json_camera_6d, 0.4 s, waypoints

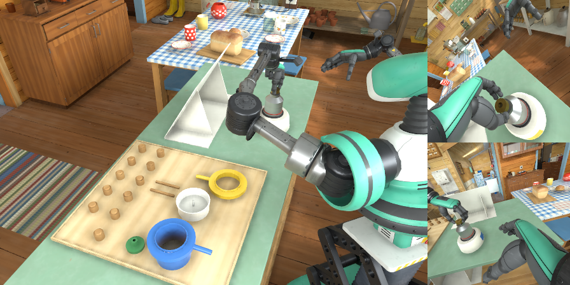R 508 -291 1402, -57 82 2, -68 -48 55, 96, tips 15 -12 123, 21 106 124, 4 106 125, -13 107 122, -28 104 102. L 246 -214 1340, 0 79 62, -42 56 -71, 36, tips 18 -21 124, 24 -72 125, 7 -73 125, -10 -43 56, -22 -41 51. Base. Camera 858, 0 -78 -63
{"right": {"position": [0.508, -0.291, 1.402], "rotation": [-0.458, -0.297, -0.838, -0.684, -0.484, 0.545], "gripper": 0.096, "thumb": [0.015, -0.012, 0.123], "index": [0.021, 0.106, 0.124], "middle": [0.004, 0.106, 0.125], "ring": [-0.013, 0.107, 0.122], "little": [-0.028, 0.104, 0.102]}, "left": {"position": [0.246, -0.214, 1.340], "rotation": [0.907, 0.260, -0.331, -0.421, 0.560, -0.714], "gripper": 0.036, "thumb": [0.018, -0.021, 0.124], "index": [0.024, -0.072, 0.125], "middle": [0.007, -0.073, 0.125], "ring": [-0.010, -0.043, 0.056], "little": [-0.022, -0.041, 0.051]}, "base": [0.000, 0.000, 0.000]}

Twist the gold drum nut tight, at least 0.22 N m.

{"right": {"position": [0.508, -0.291, 1.403], "rotation": [-0.458, -0.297, -0.838, -0.684, -0.484, 0.546], "gripper": 0.096, "thumb": [0.015, -0.012, 0.123], "index": [0.021, 0.106, 0.124], "middle": [0.004, 0.106, 0.125], "ring": [-0.013, 0.107, 0.122], "little": [-0.028, 0.104, 0.102]}, "left": {"position": [0.246, -0.216, 1.341], "rotation": [0.901, -0.279, 0.331, 0.433, 0.556, -0.710], "gripper": 0.039, "thumb": [0.016, -0.019, 0.124], "index": [0.024, -0.074, 0.125], "middle": [0.007, -0.073, 0.125], "ring": [-0.010, -0.041, 0.061], "little": [-0.021, -0.039, 0.058]}, "base": [0.000, 0.000, 0.000]}
